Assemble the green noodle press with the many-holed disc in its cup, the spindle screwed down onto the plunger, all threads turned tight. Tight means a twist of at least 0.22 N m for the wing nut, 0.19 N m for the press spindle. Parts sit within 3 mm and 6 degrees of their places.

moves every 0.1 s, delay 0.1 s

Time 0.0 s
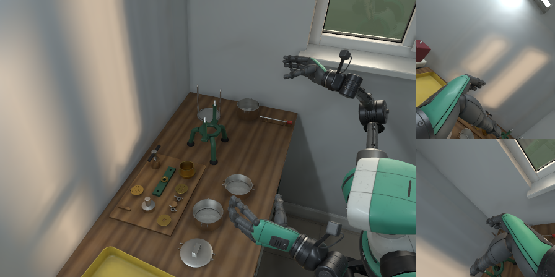C540 R569642523402512516516497599096t515488623i521606624m504606625r487607622l472604602e661695529 L530661392478505597597515522096t515512623i521394624m504394625r487393622l472396602e575741319

hold
R502497500 L502496500e503495496
R504490500500500501500e501492501 L503489500500500501500e509485489
R506481500e503483502 L505480499e515474485
R506475499e505474501 L505473498e519467485
R504470499e508468499 L504469499e519462488
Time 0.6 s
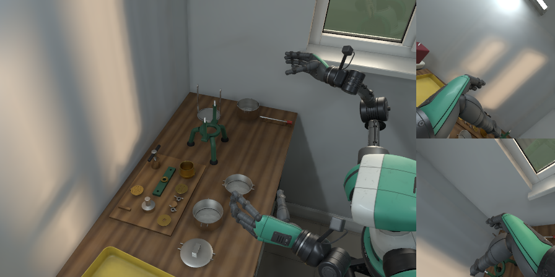C540 R570637523402512516516497599096t515488623i521606624m504606625r487607622l472604602e661692529 L531656392478504597596516521096t515512623i521394624m504394625r487393622l472396602e578735315

R502471500e508467498 L502470499500500500500e517463491
R500475500500500500500e507470499 L500475500e515469493
R499478500e507472500 L498479500e514473495
R499479500e507472500 L498480500500499500500e514473496
R499479500e507472500 L500478499e514473496
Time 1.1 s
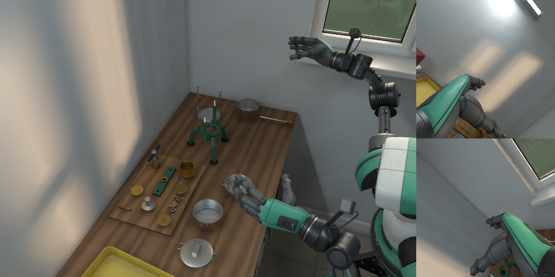C540 R571623523402511516516497599096t515488623i521606624m504606625r487607622l472604602e665676529 L532642392478504597596516521096t515512623i521394624m504394625r487393622l472396602e586718311

R500478500e506471500 L500478499e513472496
R499478500e506471500 L499478500e512472497
R498479500e506471500 L498479500e512472497
R497480500e505471500 L497481500500500499500e512472497
R497481500500500499500e504472500 L497482500e512473497
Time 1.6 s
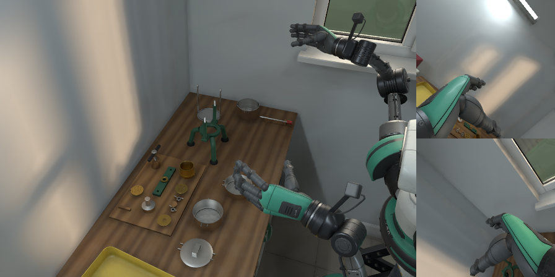C540 R571613523402511516516497599096t515488623i521606624m504606625r487607622l472604602e668661529 L531631392477504597596516522096t515512623i521394624m504394625r487393622l472396602e592704309

R497484500e503475501 L497486500500500499500e512475496
R497491500e501484502 L497492500e510483496
R497498500 L497499500
hold
hold
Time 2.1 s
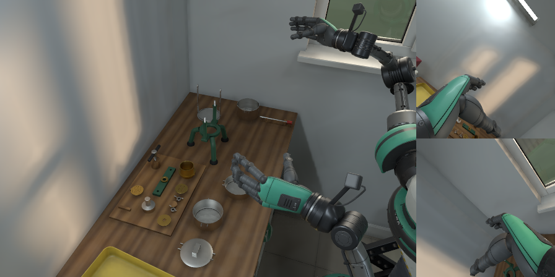C540 R569607523402512516516497599096t515488623i521606624m504606625r487607622l472604602e670651529 L530627392478505597597515521096t515512623i521394624m504394625r487393622l472396602e597694308

R500498500500500500500
R502498500 L502497499500500500500
hold
L501498500
Ri501500500m501500500r500484501l500495502
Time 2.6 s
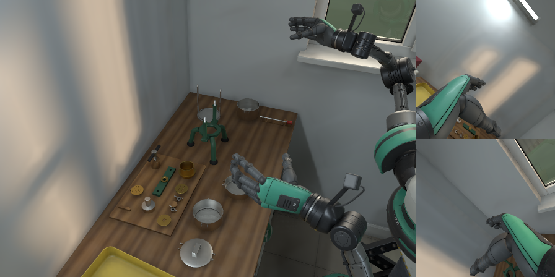C540 R569608523402512516516497599096t515488623i521606624m504606625r487607622l472604602e669651529 L530627392478505597597515521096t515512623i521394624m504394625r487393622l472396602e597694308

Ri502500500r500456492l502471507
Ri502500500m502500500r502438465l506442491
Rr503454448l507442463
Rl505469455
Rr501497481l501494468
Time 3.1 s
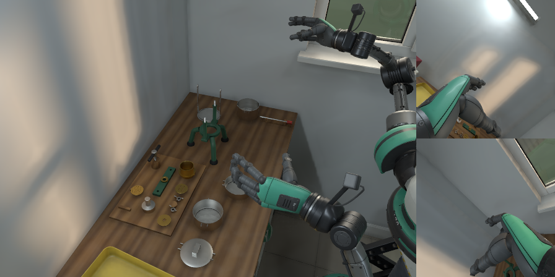C540 R569608523402512516516497599096t515488623i523606624m506606625r490540579l479539581e669651529 L530627392478505597597515521096t515512623i521394624m504394625r487393622l472396602e597694308

hold
Rr500500496l500500495
R500500502500500499500
R500504506501501497500r500500498
R499509514503501494500r500501499
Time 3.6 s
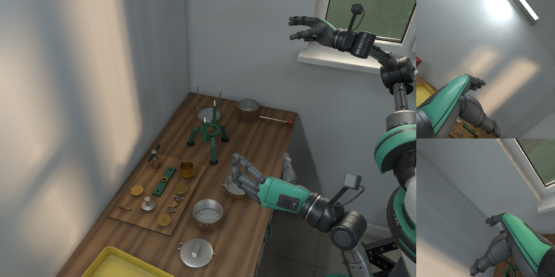C540 R569608523402513516516497599096t515488623i523606624m506606625r490540567l479539560e669651529 L530627392478505597597515521096t515512623i521394624m504394625r487393622l472396602e597694308

R497516522505502491500e503510505
R495524529506502488500e504513505
R495532533507502484500e504516506
R493540535508501480500e501521508
R491545535509499477500e499522508
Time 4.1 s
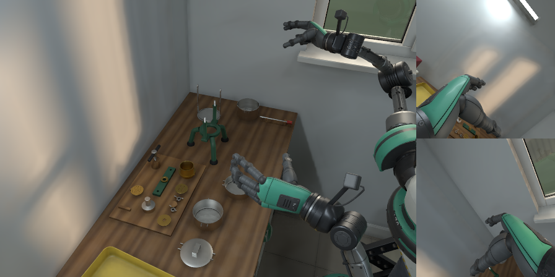C540 R567620536407531521517484597096t515488623i523606624m506606625r490540566l478539559e670657532 L530627392478505597597515521096t515512623i521394624m504394625r487393622l472396602e597694308

R488551533510497475500e497524508
R486556529510496474500e495524507 L500500500
R484558522511494473500e493525507
R482559515512491472500e490524506
R481557508513489473500e487523505
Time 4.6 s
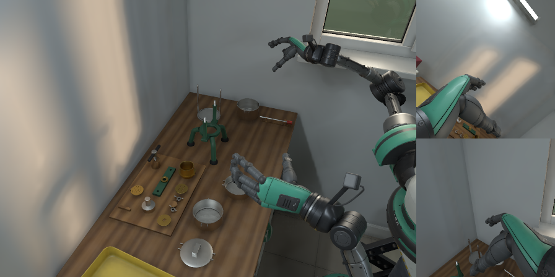C540 R561648551427564523498464593096t515488623i523606624m506606625r490541566l478539559e669670536 L530627392478505597597515521096t515512623i521394624m504394625r487393622l472396602e597694308

R480554502513488474500e486520504
R481548498512488476500e485517503
R483541495512489479500e486513502
R485534493511489483500e487510502
R488526493509491487500
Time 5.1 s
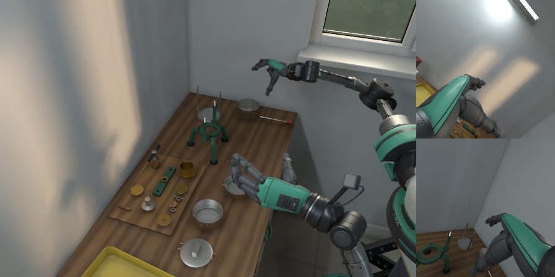C540 R554672552451583526465454582096t515488623i523606624m506606625r490541566l478539559e662679537 L530627392478505597597515521096t515512623i521394624m504394625r487393622l472396602e597694308

R492518494506493490500
R496511496504496494500
hold
hold
R500499500
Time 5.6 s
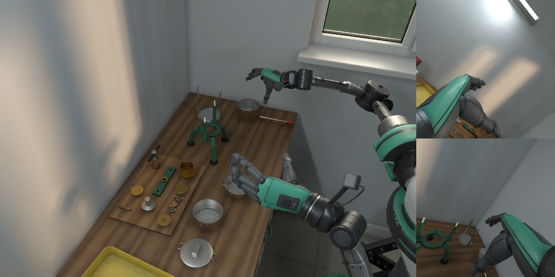C540 R550680550461587530450452572096t515488623i523606624m506606625r490541566l478539559e659681538 L530627392478505597597515521096t515512623i521394624m504394625r487393622l472396602e597694308

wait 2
B501499503
B504497511
B508494525
B513491540
B518488553
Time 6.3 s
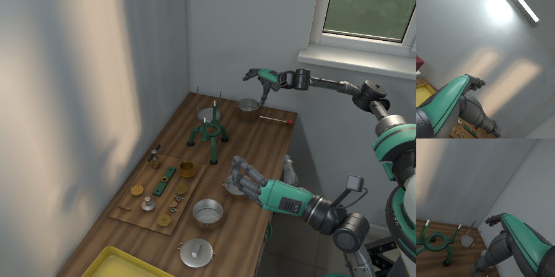C540 R545680547460587529448452571096t515488623i523606624m506606625r490541566l478539559e653681538 L530626389475505597596515524096t515512623i521394624m504394625r487393622l472396602e599694307

R498501500500500499500 B522485563
B525483572
B527482578
B528482581
B527482580
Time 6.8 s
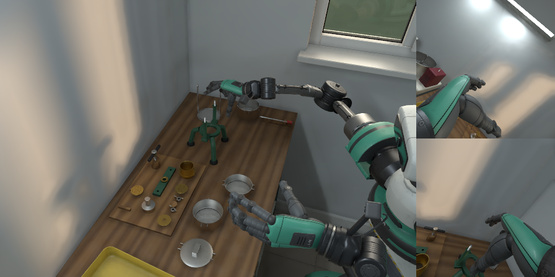C540 R506680523455587519433453558096t515488623i523606624m506606625r490541566l478539559e614682538 L526627366454505589588515545096t515512623i521394624m504394625r487393622l472396602e612694300

B526483577
B524484571
B521486563
B517488552
B513491539
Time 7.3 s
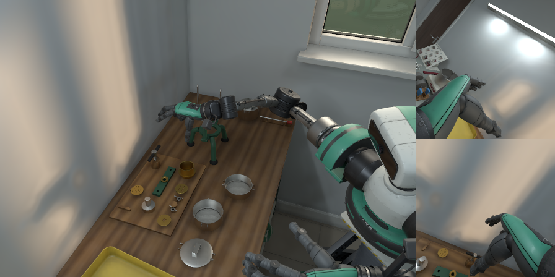C540 R469681485452587508421453539096t515488623i523606624m506606625r490541566l478539559e570682527 L529627338433505574574515566096t515512623i521394624m504394625r487393622l472396602e629694297

B509494525
hold
hold
hold
hold
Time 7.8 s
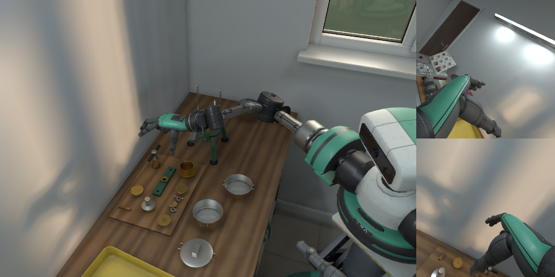C540 R460681471452587504418453532096t515488623i523606624m506606625r490541566l478539559e557682521 L531627329427505568568515572096t515512623i521394624m504394625r487393622l472396602e635694296

hold
hold
hold
hold
R499500501i500498501
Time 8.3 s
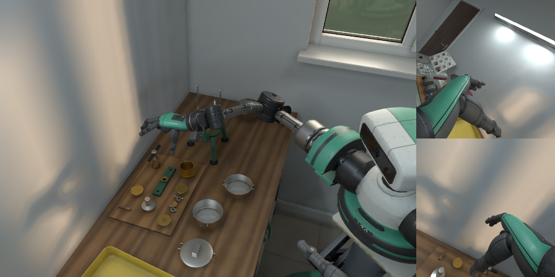C540 R460680471451587504418453532096t515488623i523606624m506606625r490541566l478539559e557682521 L531627329427505568568515572096t515512623i521394624m504394625r487393622l472396602e635694296

R492506506501498498500t500506501i500491501m500494500
R483516511502496496500t500511501i500486501m500488500
R473534518503492491500t500512501i501488500m500488500
R468550521505487488500t500513500i501490500m500488500
R466561522506482485500t500511500i500496500m500489500
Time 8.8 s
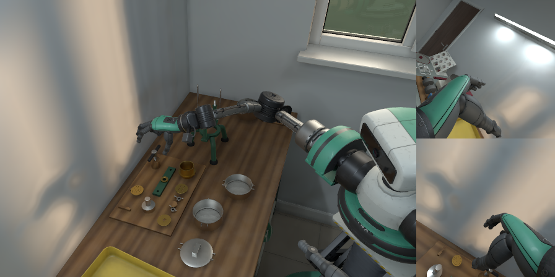C540 R453690476459591503412459524078t515500624i524591625m506594625r490541566l478539559e557682521 L532627329427505568568515572096t515512623i521394624m504394625r487393622l472396602e635694296

R468564521506479483500t500506500i500496500m500495500
R471567518505477482500i500501500m501500500
R474569516504476482500t500506500i500497500m500498500r500500499
R477571513502477484500t500501500i500498500r500499500
R482569511501480486500t500504500r500500499
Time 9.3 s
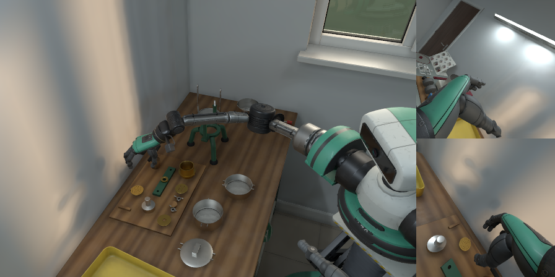C540 R439723486487599501402487486061t515510624i524586626m506586625r490540566l478539559e550691515 L532627329427505568568515572096t515512623i521394624m504394625r487393622l472396602e635694296

R489558506500485490500t500498500r499500500
R495543502500490494500
R498522500500495497500
R500508501
Rr501500500
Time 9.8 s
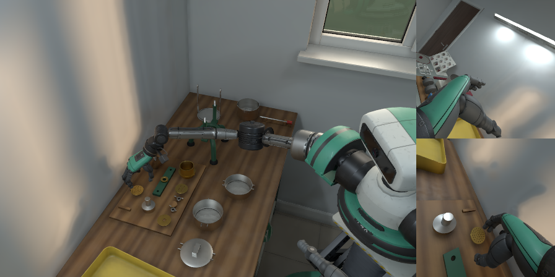C540 R435745488500600499406500467061t515509624i524585626m506585625r489540566l478539559e541701502 L531627329427505568568515572096t515512623i521394624m504394625r487393622l472396602e635694296

hold
hold
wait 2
R500500499
R498501498
R497503496
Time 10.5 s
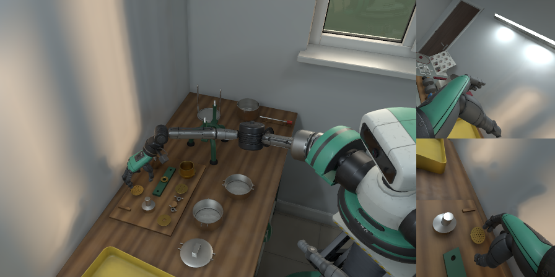C540 R435745488500600500405500467061t515509624i524585626m506585625r490540566l478539559e541701502 L531627329427505568568515572096t515512623i521394624m504394625r487393622l472396602e635694296

R497503496
R497503496
R497502497
R497503496
R498503496
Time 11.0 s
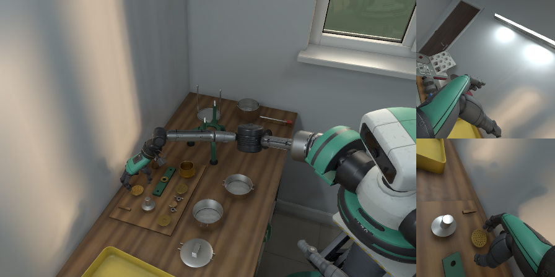C540 R434746486500600500405500468061t515509624i524585626m506585625r490540566l478539559e539701500 L531627329427505568568515572096t515512623i521394624m504394625r487393622l472396602e635694296

R498504496
R498504497
R498504498
R498504498
R499505499
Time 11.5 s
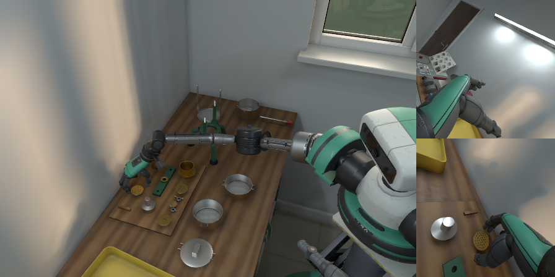C540 R433749485500600500405500468061t515509624i524585626m506585625r490540566l478539559e538702497 L531627329427505568568515572096t515512623i521394624m504394625r487393622l472396602e635694296

R500506499
R500506500
R500505500
R500505500
R500505500
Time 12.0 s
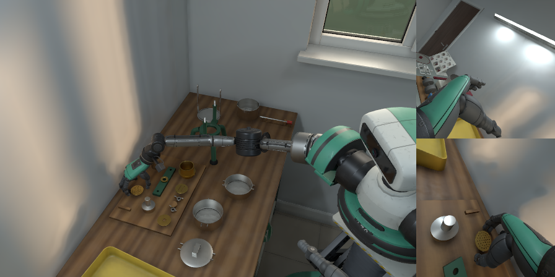C540 R432751485500600500405500468061t515509624i524585626m506585625r490540566l478539559e538703496 L531627329427505568568515572096t515512623i521394624m504394625r487393622l472396602e635694296

R500506500
R501506500
R500500500
hold
R500500500
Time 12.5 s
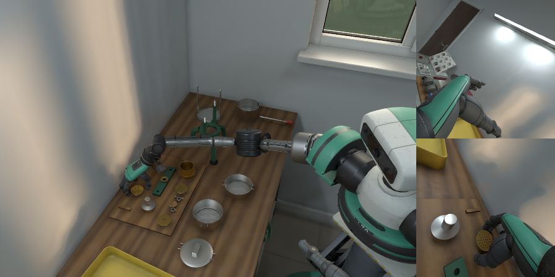C540 R432753484500600499405499468061t515509624i524585626m506585625r490540566l478539559e538704496 L532627329427505568568515572096t515512623i521394624m504394625r487393622l472396602e635694296

hold
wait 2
Rt500501500
R500499500t500505500i500495500m500495500
R501498500
Rt500505500i500495500m500495500
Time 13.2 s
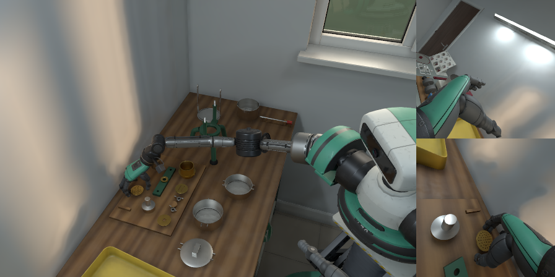C540 R432753484500600500405500468059t515510624i524584626m506584625r490540566l478539559e538703496 L532627329427505568568515572096t515512623i521394624m504394625r487393622l472396602e635694296

R500498501t500504500i500495500m500495500
Rt500504500
Rt500502500i500499500m500499500
Rt500502500i500499500m500499500r500500498l501501499
Rt500503500i500498500l501501498
Rm500498500r500500498
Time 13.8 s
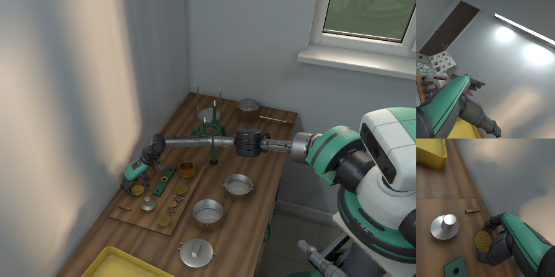C540 R432752485500600500405500468047t515516625i524577626m506578625r490540565l479539559e538703496 L531627329427505568568515572096t515512623i521394624m504394625r487393622l472396602e635694296

R501492500r500500498l500500498
R501480500t500503499m500497499
R507468504
R518463511500502501500
R531466518500504501500
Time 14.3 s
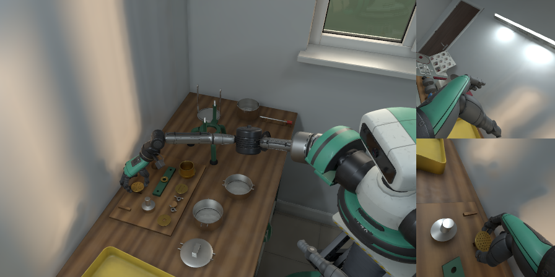C540 R433746485500600500405500468046t515516624i524576626m506576625r491540563l479540556e539701498 L531627329427505568568515572096t515512623i521394624m504394625r487393622l472396602e635694296

R539473522500505500500
R543480523500505500500
R545485522500505499500
R546488522500506499500e542433529
R547491523499506499500e543437519
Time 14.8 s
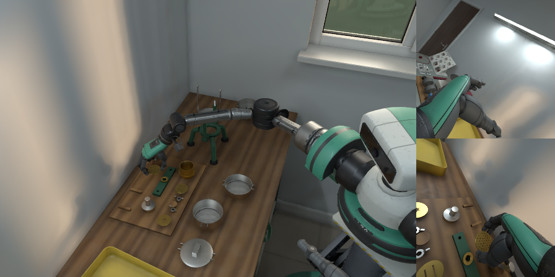C540 R449734494499600501403499474046t515516624i524576626m506576625r491540562l479540556e557685521 L531627330427505569568515571096t515512623i521394624m504394625r487393622l472396602e634694296

R547496525499507500500
R547500525499508499500
R542505522499507499500
R534511518499506499500
R522512511
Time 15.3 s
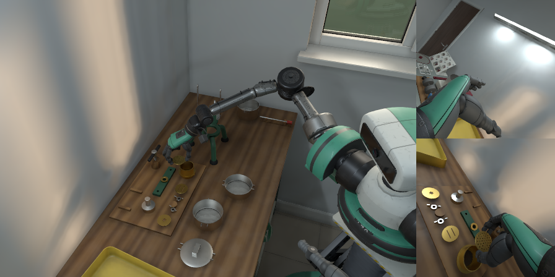C540 R472732505499600500401499486046t515516624i524576626m506576625r491540562l479540556e577659527 L532627329427505568568515572096t515512623i521394624m504394625r487393622l472396602e635694296

R510507506500502499500
hold
hold
hold
hold
